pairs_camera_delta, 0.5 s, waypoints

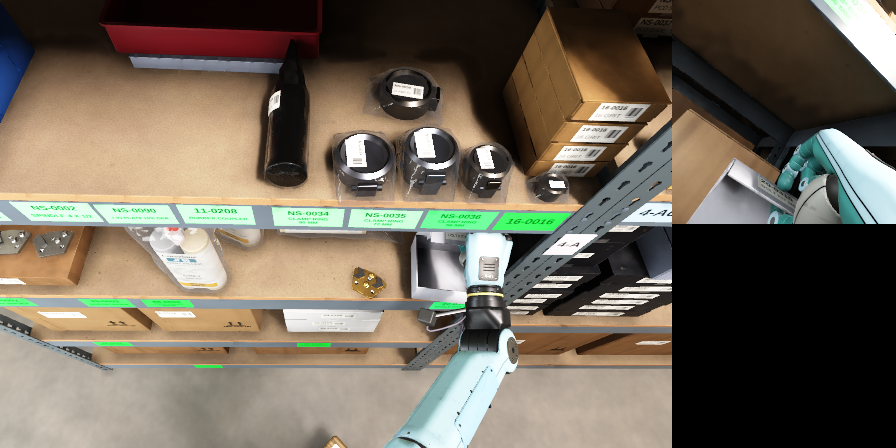R 243 -7 791, 0 -58 81, 7 -81 -58, 0, tips 17 30 109, 20 47 105, 7 45 63, -10 43 56, -22 42 51. Camera 1766, 5 -47 -88

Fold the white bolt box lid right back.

position x=+1 y=-37 z=+15 rotation rx=-18.3 ry=-2.4 rz=-1.7 grip=-1 thumb thumb_x=-2 thumb_y=+7 thumb_z=-7 index index_x=+2 index_y=-10 index_z=-5 middle middle_x=+0 middle_y=+0 middle_z=+0 ring ring_x=+0 ring_y=+0 ring_z=+0 little little_x=+0 little_y=+0 little_z=+0
